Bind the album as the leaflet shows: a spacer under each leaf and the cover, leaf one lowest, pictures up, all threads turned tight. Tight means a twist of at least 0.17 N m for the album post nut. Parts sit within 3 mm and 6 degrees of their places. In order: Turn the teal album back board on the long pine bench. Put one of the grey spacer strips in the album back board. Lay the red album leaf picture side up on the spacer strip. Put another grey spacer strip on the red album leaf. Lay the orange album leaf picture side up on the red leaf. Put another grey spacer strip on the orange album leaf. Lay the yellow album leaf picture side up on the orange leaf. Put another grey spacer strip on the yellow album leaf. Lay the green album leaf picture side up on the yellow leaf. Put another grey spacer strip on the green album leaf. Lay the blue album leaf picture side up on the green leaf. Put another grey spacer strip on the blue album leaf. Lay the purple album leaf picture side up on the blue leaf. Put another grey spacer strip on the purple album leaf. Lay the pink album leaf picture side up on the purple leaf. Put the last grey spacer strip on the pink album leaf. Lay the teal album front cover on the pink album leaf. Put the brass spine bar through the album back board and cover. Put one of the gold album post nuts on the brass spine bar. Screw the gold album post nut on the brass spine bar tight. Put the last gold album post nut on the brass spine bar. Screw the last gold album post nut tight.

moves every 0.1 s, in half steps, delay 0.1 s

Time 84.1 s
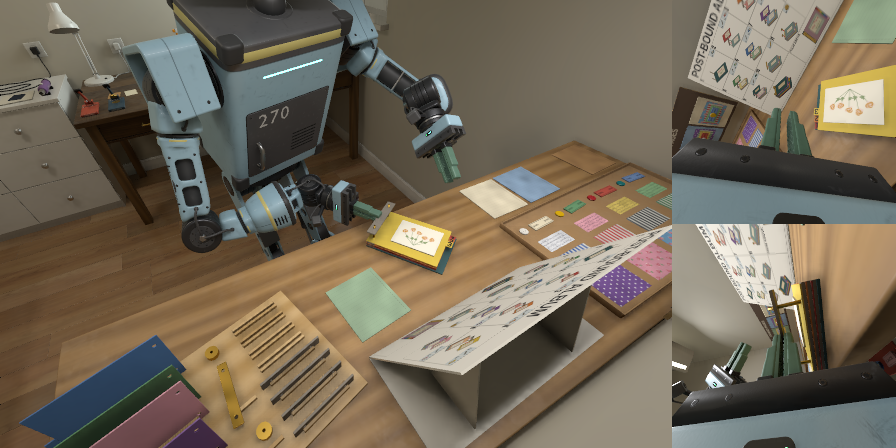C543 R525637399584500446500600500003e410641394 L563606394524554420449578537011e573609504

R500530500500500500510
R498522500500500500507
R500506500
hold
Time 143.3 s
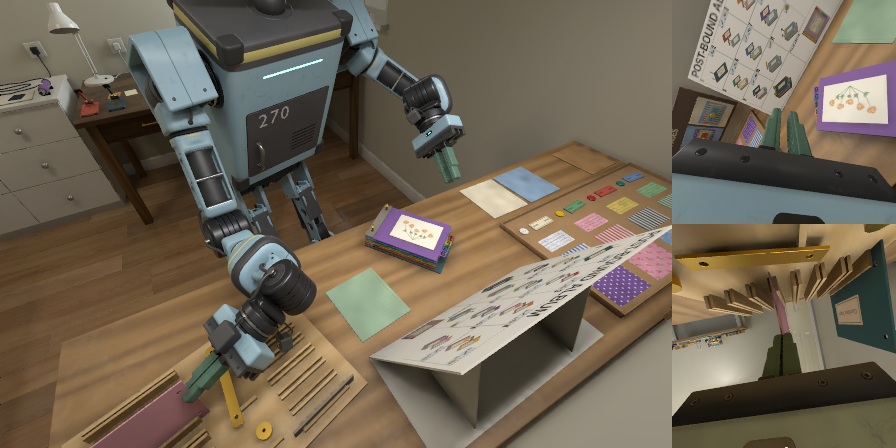C543 R441627290431536437567500426001e433631381 L563606394524554420449578537011e573609504

R532448537508484508500
R558458566517470516500
R573476584521458526500e512528563
R578492594522450529500e505532575
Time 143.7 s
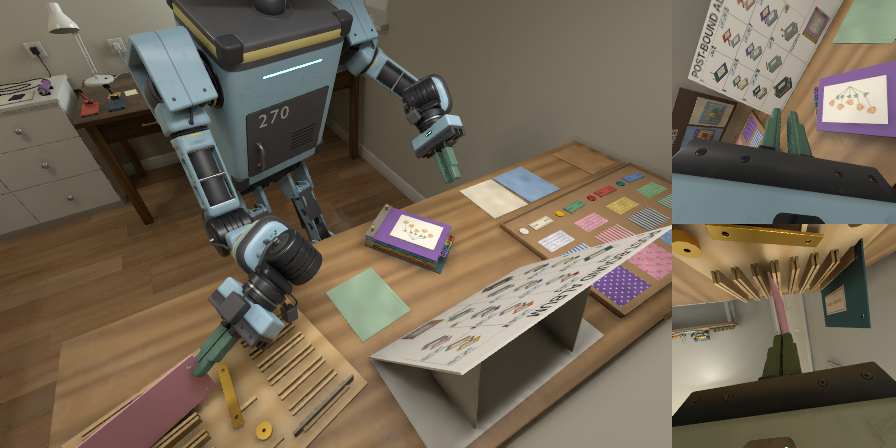C543 R450616300439537429578512439001e436634388 L563606394524554420449578537011e573609504

R579502597521448534500
R579504597520450536500
R579506597516450537500e501520576
R581506597512450538500e499518577
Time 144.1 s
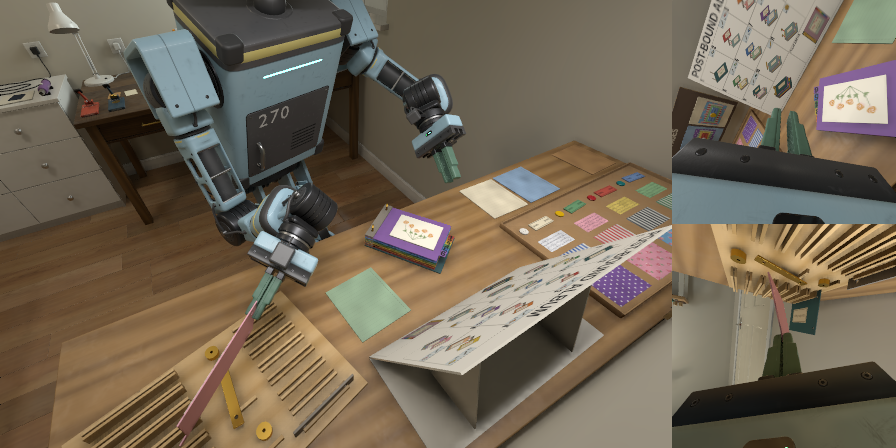C543 R467616322461537416588540476001e435640404 L563606394524554420449578537011e573609504

R579508599506452540500e488514557
R577508600502454539500e479512540
R577510600495454538500e477510533
R577512600492454539500e476508527
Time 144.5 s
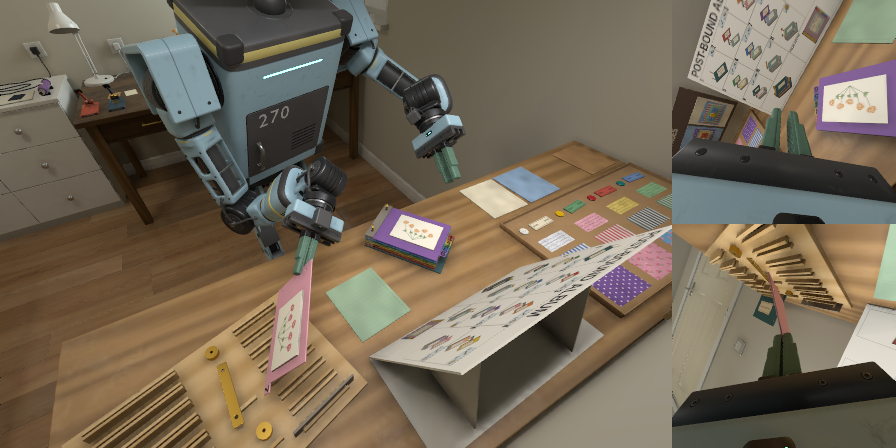C543 R485617344484532407575565509001e431642415 L563606394524554420449578537011e573609504

R576514602487454538500e474508521
R576516602481454538500e475506515
R574520603476454537500e475506508
R574520605474454534500e480504503
